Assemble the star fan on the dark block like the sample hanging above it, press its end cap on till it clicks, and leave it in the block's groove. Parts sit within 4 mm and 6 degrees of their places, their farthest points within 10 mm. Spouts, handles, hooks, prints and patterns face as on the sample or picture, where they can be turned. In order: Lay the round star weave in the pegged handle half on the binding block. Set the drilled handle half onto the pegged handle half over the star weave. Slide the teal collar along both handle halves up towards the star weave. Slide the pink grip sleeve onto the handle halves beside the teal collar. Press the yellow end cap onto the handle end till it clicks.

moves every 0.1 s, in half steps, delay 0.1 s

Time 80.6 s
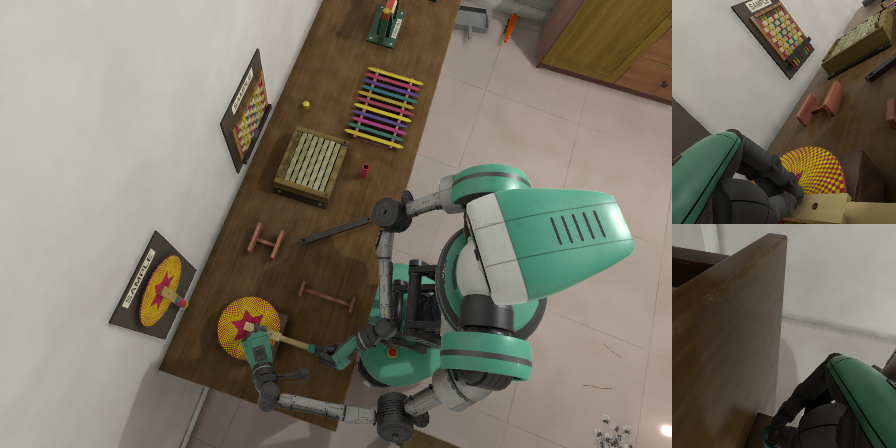C570 R507844272418552525469496405000t515543625i516554626m506544570r490540563l479539556e559803367 L465841285487591540526542413000t517449622i525446626m506452623r490457556l478458551e556807229

R488500504
R485502506
R481502509
R477502510i500497499
R476502512
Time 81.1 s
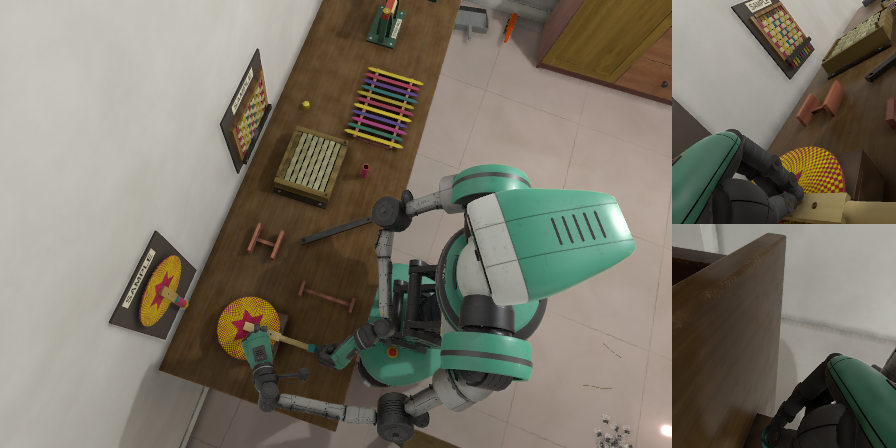C570 R507844272418553523470495405000t515541625i517552625m507544568r490541561l479540555e559803368 L465841285487591540526542413000t517449622i525446626m506452623r490457556l478458551e556807229

R474504512t500505498i500498499
R472504514
R468504517t501515494i502487495
R467504519t502524489i504478490m500500499r500501499l500501499
R467504519t503526488i504478489m500501498r500501498l500501498
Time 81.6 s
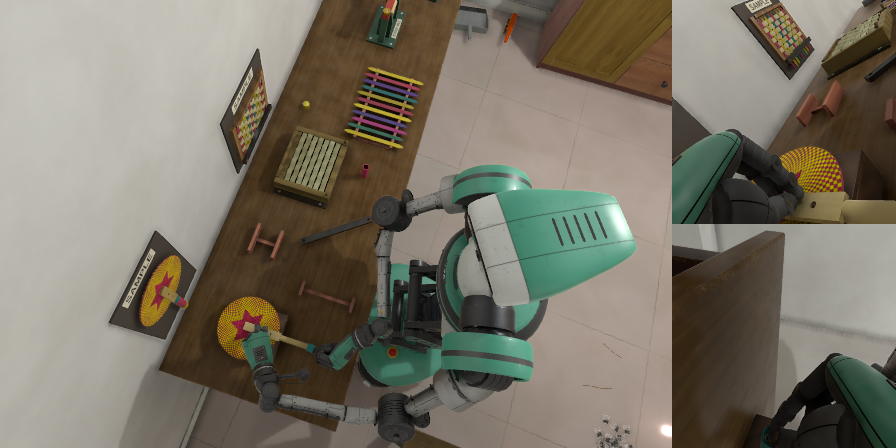C570 R505844272418553522471495405000t515542624i517552625m507544568r490541561l479540555e559803368 L465841285487591540526542413000t517449622i525446626m506452623r490457556l478458551e556807229

Rt503527488i504477488m500500497
Ri505476488m500500497r500501498l500501498 L498514502
Rt505528487i505476487m500500498r500501498
R471504521t505530486i505474486m500501498l500501498
R479504519t506531485i506473485r500500498
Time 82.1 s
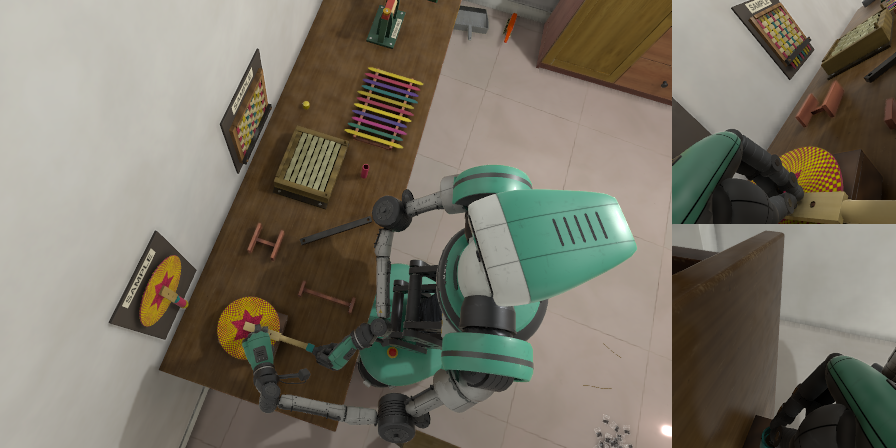C570 R505844272418553522471495404000t513543624i517550625m507544565r490543558l478541553e559803368 L465841285487590540526543413000t517449622i525446626m506452623r490457556l478458551e556807229

R486504516
R496504511m500500499
R503502508i506471484r499501499
R509502503
R510502498
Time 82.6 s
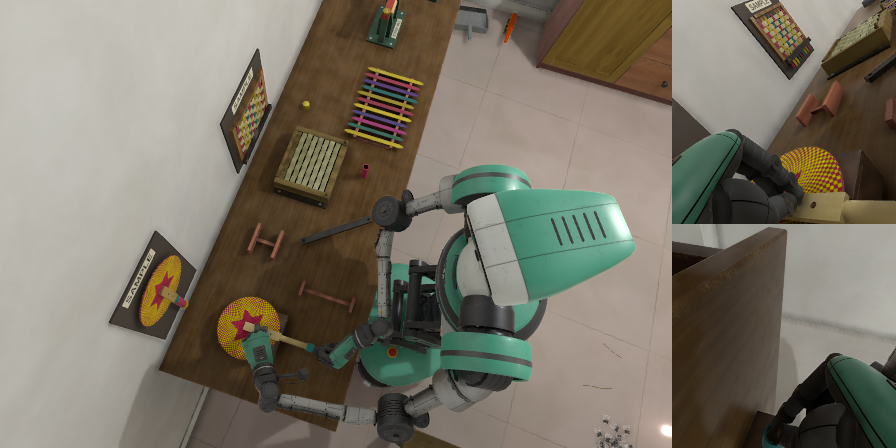C570 R506844273418553524469496405000t512545623i517552625m507545563r490543556l478542551e559803368 L465842285487591540526542413000t517449622i525446626m506452623r490457556l478458551e556807229

R508500497 L500512502
hold
hold
R498502500
hold
R496500501500502498500t506517491i504481490m500500502r500499502l501499501 L500512500
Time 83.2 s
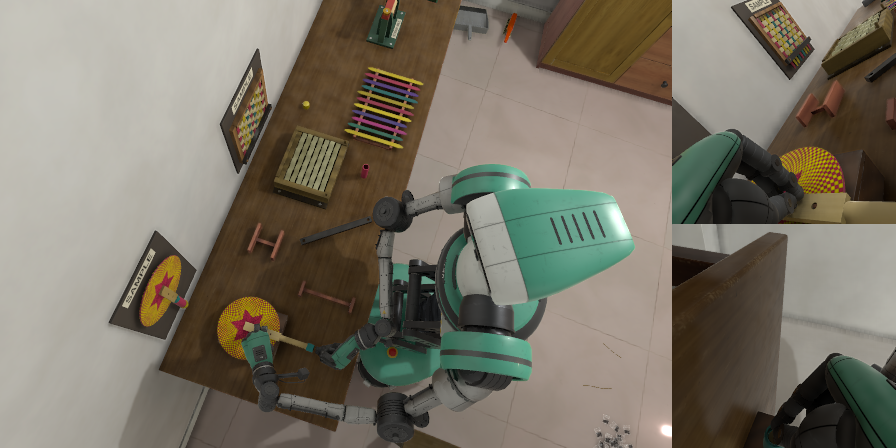C570 R507844273418552525469496405000t511545623i517552625m507545563r489543556l478542551e560804368 L465841285487591540526542413000t517449622i525446626m506452623r490457556l478458551e556807229

R494500501499504494500t504496498i501503499m500499507r500499503l500499503e506506497
R494500499497506492500t503482501i499519502m500499506r500498508l501498504e512512496
R494500499497506492500t502480501i499518502m500499508r500498507l501498507
R494500499497506492500t501484501i499514501e513512494
R492500501499504494500t500493500i499504499r500499503
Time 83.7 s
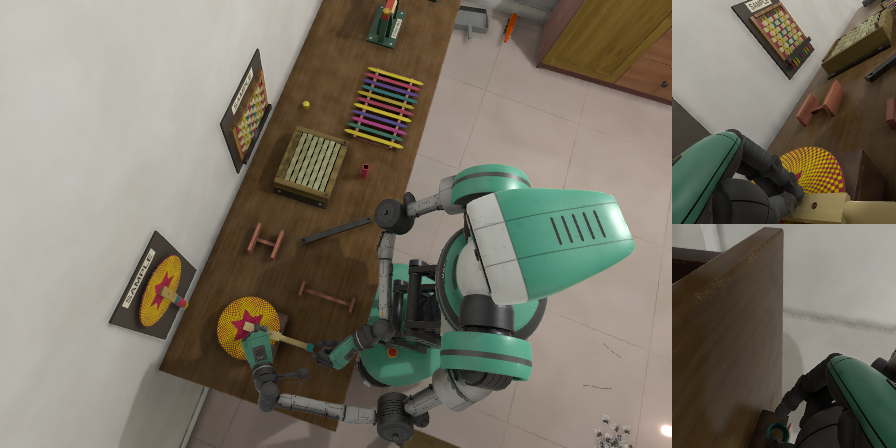C570 R506844273422557527465496407012t514528624i516568627m507543571r490541564l479539557e561806367 L465841285487591540526542413000t517449622i525446626m506452623r490457556l478458551e556807229

R496500501499502496500t500499500m500500502e510510498
R496500501
hold
hold
hold
R494500503500496500500t501502500i500498500
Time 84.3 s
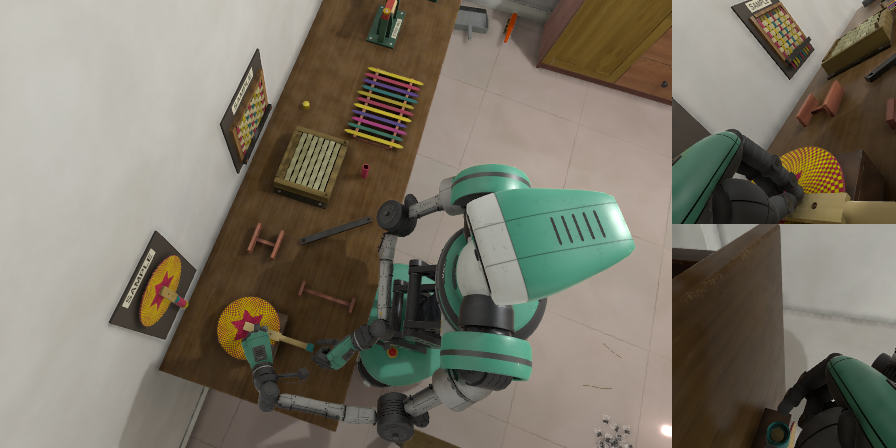C570 R506844273424559528463496407016t514525624i515569626m507543574r490540566l479539559e563807366 L465841285487591540526542413000t517449622i525446626m506452623r490457556l478458551e556807229

R493498505500492500500t501503500i500497500
Rt501510498i501490498m500500498r500501498l500500498
R496500501t500501500i500499500m499500500r500500501l500500501
Rt500506499i500494499m500500499r500500499l500500499
Rt500496501i499504501m500500501r500500501l500500501
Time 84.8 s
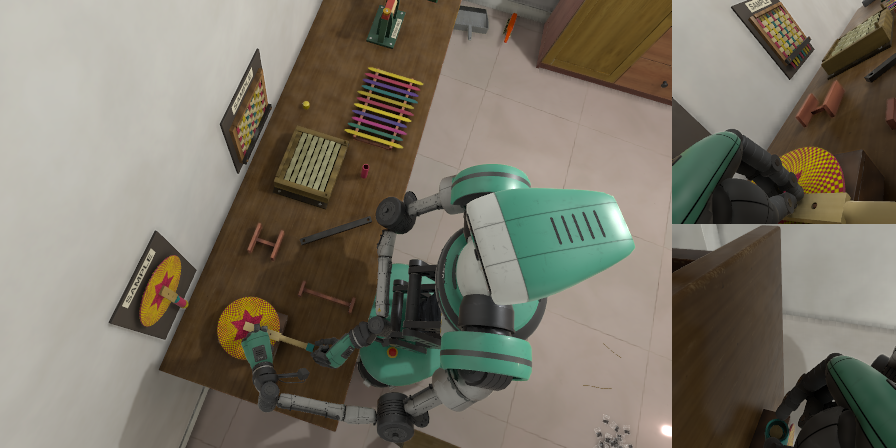C570 R505844274423559525467496406007t515531623i516564625m506543573r490540565l478539558e563807368 L465841285487591540526542413000t517449622i525446626m506452623r490457556l478458551e556807229

Rt500499501
R494500501t500503500i500496499
R492500501500498500500t500507499i501491498m500500498r500500499l501500499
R490500504500496500500t500508498i501489498m500500497r500500497l501501498
R487500506500494500500t500510497i501489497m500500497l501500497
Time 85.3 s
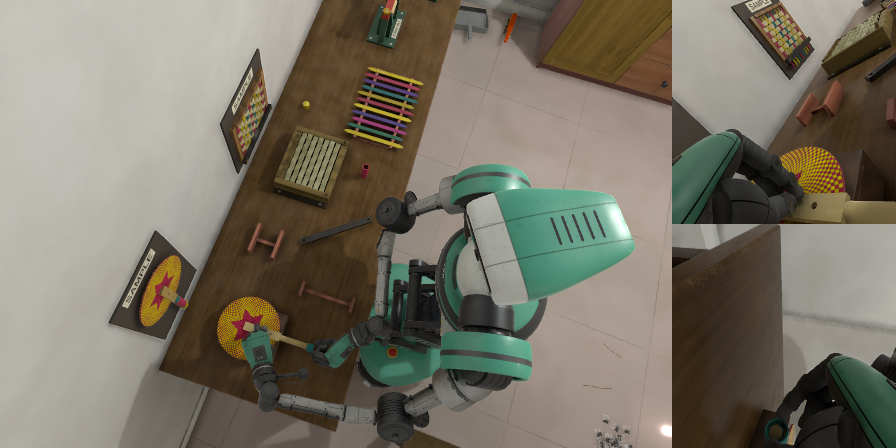C570 R504844274423559524467496406008t515530624i515564625m507543573r490540565l479539559e563807368 L465841285487591540526542413000t517449622i525446626m506452623r490457556l478458551e556807229

R483500507500492500500t501511497i502488497m500500497r500500497
R481500509500492500500t500512496i502487496r500501498l500500498
R479500509500492500500t500513496m500500498r500501498
R476502512500494500500t499514496i502485495m500500498
R476500512t498515496i502484495r500501499l500501499
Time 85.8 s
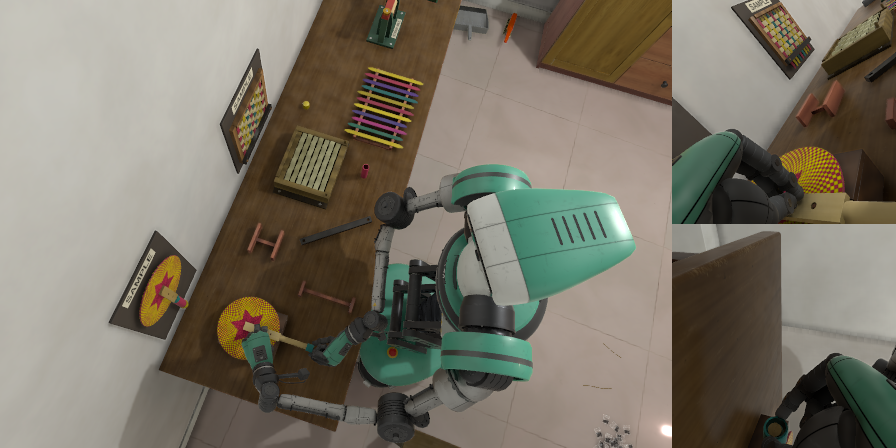C570 R503844274422560518475496403008t518531624i516563625m507543569r490541561l479540556e561805371 L465841285487591540526542413000t517449622i525446626m506452623r490457556l478458551e556807229

R475500510502498502500t498516495i502483494r500501499
R479502509t498518495m500501499l500501499
R481502509t498519494i503482494r500500499
Rt497520493i503481493m500501498r500500499l501500499 L500514502
hold
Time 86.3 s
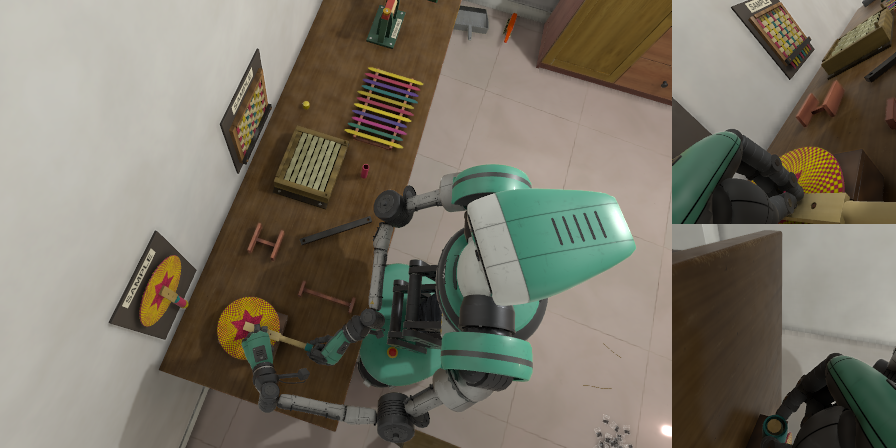C570 R501844274421559517477496403008t519531624i516563625m507544567r490542560l478541554e561804373 L465841285487591540526542413000t517449622i525446626m506452623r490457556l478458551e556807229

Rt497522492i504479492r500500498l501500499
Rt497523492i504478492l500500499
Rt497524491i504476491m500500499
R483504509
R479504509t497526490i503474489m500500499r500501499l500501499
R477504510
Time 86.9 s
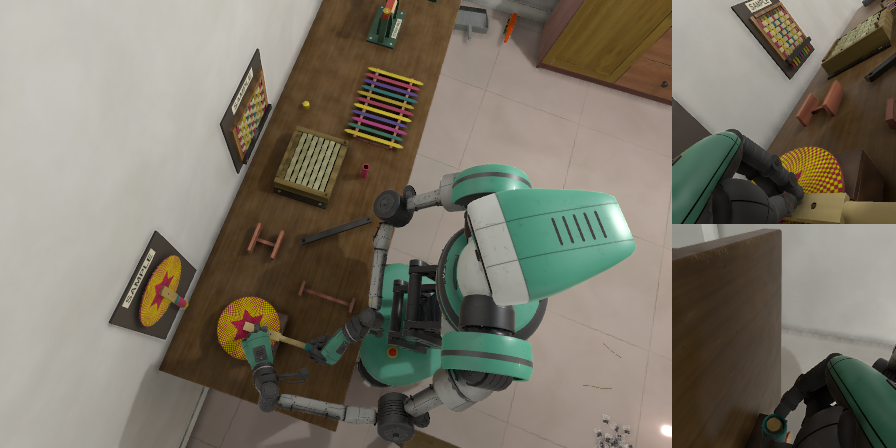C570 R501843274421559517476496403008t519531624i518563625m507545565r490542558l478541553e560804373 L465841285487591540526542413000t517449622i525446626m506452623r490457556l478458551e556807229

R474504512t497527489i503472488m500500499
R470504513t498528488i505471487m500500498r499501499l500500499
R468504513
R472502512
R470504513
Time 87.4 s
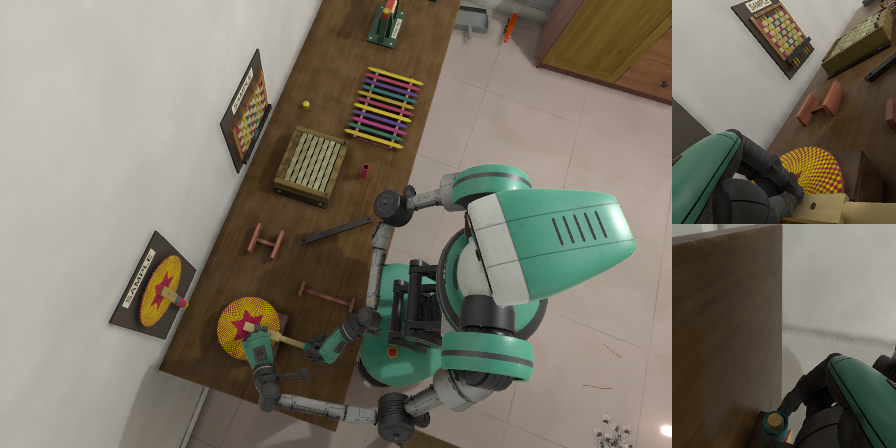C570 R499844275421559516477496403007t518532623i516563625m507545563r490543557l478542552e560804373 L465841285487591540526542413000t517449622i525446626m506452623r490457556l478458551e556807229

R468504513
R472504512
Rt501528489r500500499
hold
hold
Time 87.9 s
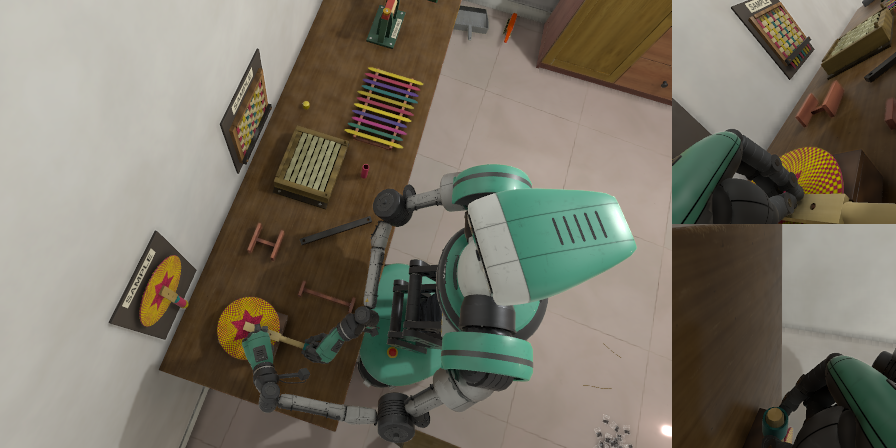C570 R498844275421560516477496403007t518532623i516563625m507545563r489543557l478541551e560804373 L465841285487591540526542413000t517449622i525446626m506452623r490457556l478458551e556807229

hold
R485504508t499515496i502484495
R491504505t499500500i500499500
R495504505t500499500i500501500
R498504502t500499500i500502500
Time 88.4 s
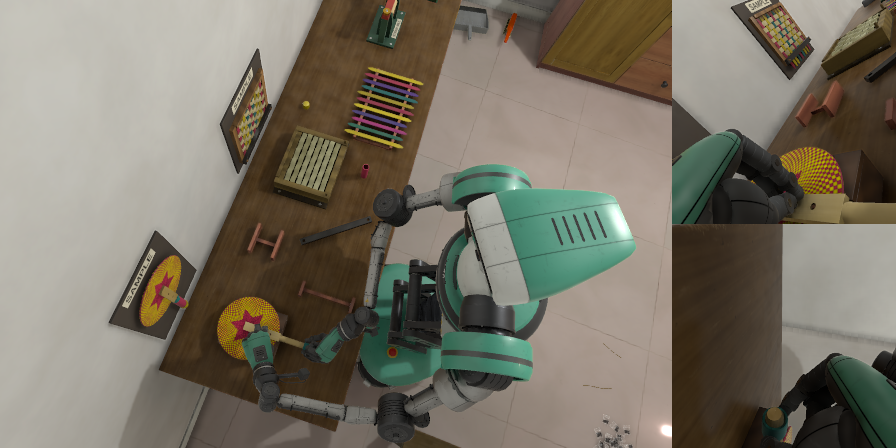C570 R497844276421559517476496403009t519530624i516564626m507545563r490543556l478541551e560804373 L465842285487591540526542413000t517449622i525446626m506452623r490457556l478458551e556807229

Rt500498500
R502502500
R510500496 L500512500
R519500493
R523500492
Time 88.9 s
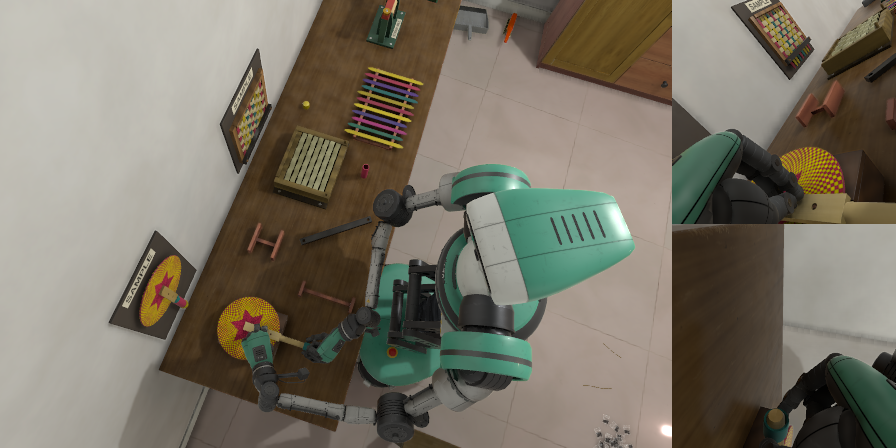C570 R499844276421559517476496403012t519528624i516566626m507545563r490543556l478541551e560804373 L465842285487591540526542413000t517449622i525446626m506452623r490457556l478458551e556807229

R521500493
R512500496
hold
Rt499499500i500501500m500499504r500499504l501498502
Rt497499500m500498507l501497503
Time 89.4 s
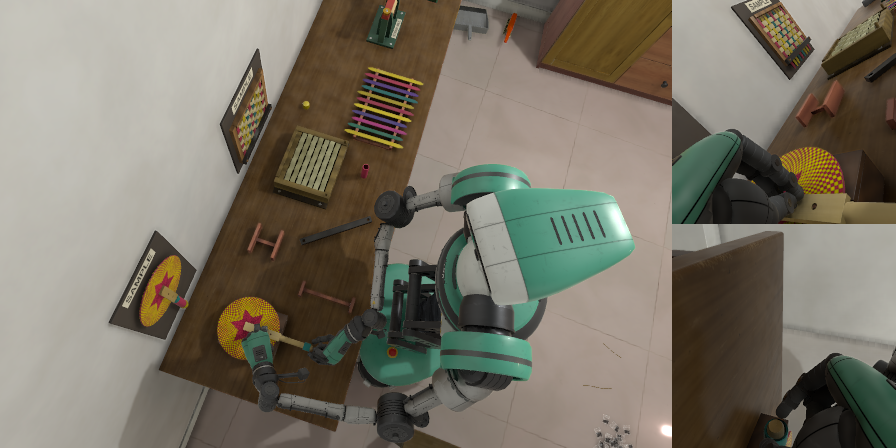C570 R502844275421559517476496403012t519528624i516566625m507545563r490543556l478541551e562805372 L465842285487591540526542413000t517449622i525446626m506452623r490457556l478458551e556807229

Rt496501501i499497500m499499511r500498509l501498508
R500500498t497503501i499495500e496494499
R501500496
Rt500505500i501495500
R500500498t500506498i501494498
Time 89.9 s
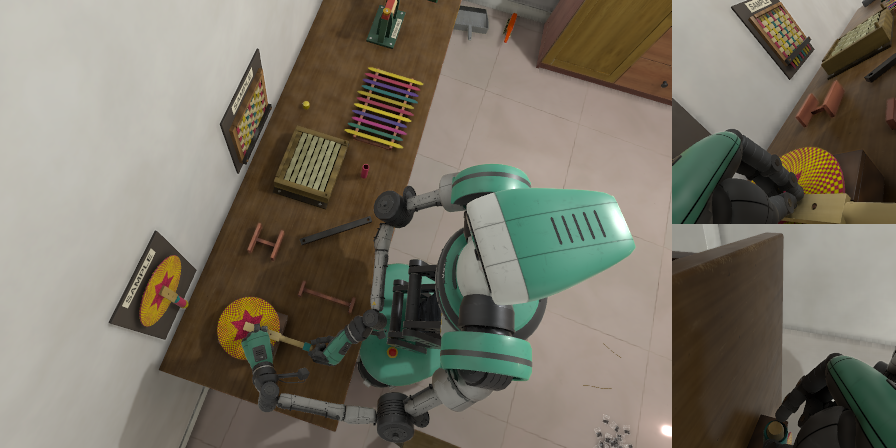C570 R503844274421559517476496403008t515530625i515562626m506543574r490541565l479539559e561805372 L465842285487591540526542413000t517449622i525446626m506452623r490457556l478458551e556807229

Rt501510497i502490497m500500497r500500498l500501498
Rt500507498i500494498r500500497l501500497
Rt500505499i501495499m500500497
Rm500500497r500500497l501500498
Rm500500497l500501498
Rt500505499i500495499m500500497r500501498
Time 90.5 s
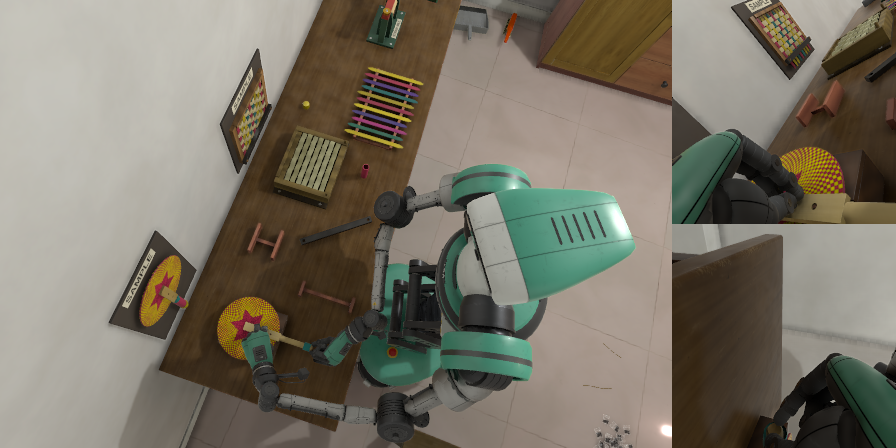C570 R503844274421559517476496403001t516534624i516558625m506543571r490541563l479539557e561805372 L465842285487591540526542413000t517449622i525446626m506452623r490457556l478458551e556807229

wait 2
Ri501494498m500500499r500500499l500500499
Rm500501498r500501498
Rt500503499i501497499
R492502501t499502499i500499499m500500499r500500499
R490502504t499501500i500499500m500499502r500499501l501500501
R488500504i500499500m500499503r500499502l501500502
R484502504t499504499i500495499
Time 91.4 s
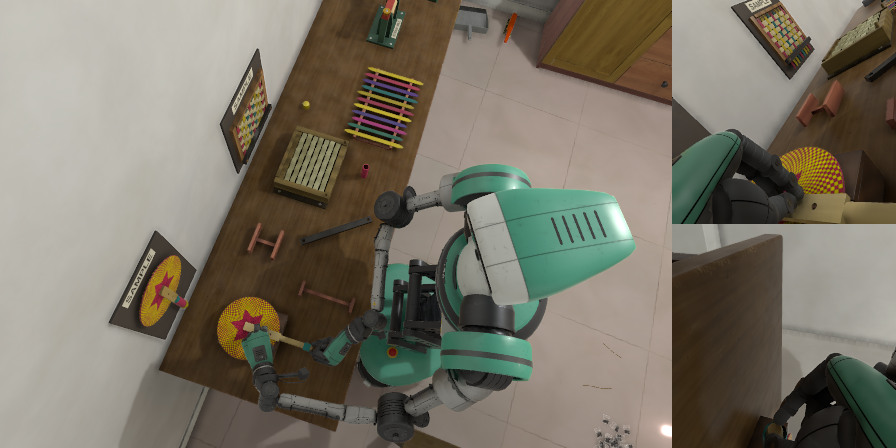C570 R503844274421559517476496403002t516534624i516558625m506544568r490541560l478540554e561805372 L465841285487591540526542413000t517449622i525446626m506452623r490457556l478458551e556807230

R481502507m500500499r500501500l500500499
R479502507t498502500i501496499r500500499l500500499
R475504510t496500500i500498499m500500499
R473504510m500500501r500500501l500500501
R470506513t496500500i499500500m500500502r500500502 L498514500
